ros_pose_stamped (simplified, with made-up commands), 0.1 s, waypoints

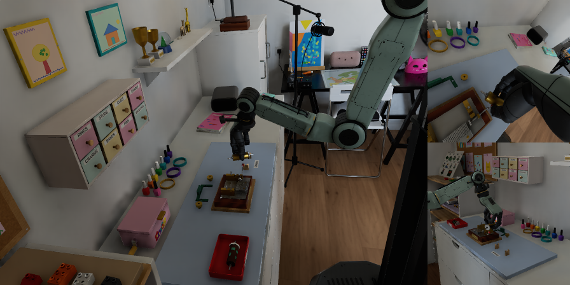R 530 -185 987, -2 26 -96, 26 -93 -26, 23, tips 19 35 148, 31 76 150, 8 77 149, -13 51 68. Camera 500 873 1658, 11 -86 -49, -99 -5 -12
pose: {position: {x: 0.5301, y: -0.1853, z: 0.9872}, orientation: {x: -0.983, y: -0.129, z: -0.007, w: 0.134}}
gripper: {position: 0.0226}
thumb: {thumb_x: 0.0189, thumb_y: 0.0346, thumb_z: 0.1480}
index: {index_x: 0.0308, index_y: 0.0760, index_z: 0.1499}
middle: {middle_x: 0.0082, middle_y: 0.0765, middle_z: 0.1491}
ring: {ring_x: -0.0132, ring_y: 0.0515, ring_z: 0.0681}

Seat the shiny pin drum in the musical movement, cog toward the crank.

pose: {position: {x: 0.5554, y: -0.0935, z: 0.9772}, orientation: {x: -0.810, y: -0.578, z: 0.056, w: 0.083}}
gripper: {position: 0.0088}
thumb: {thumb_x: 0.0204, thumb_y: 0.0478, thumb_z: 0.1445}
index: {index_x: 0.0297, index_y: 0.0684, index_z: 0.1479}
middle: {middle_x: 0.0075, middle_y: 0.0715, middle_z: 0.1474}
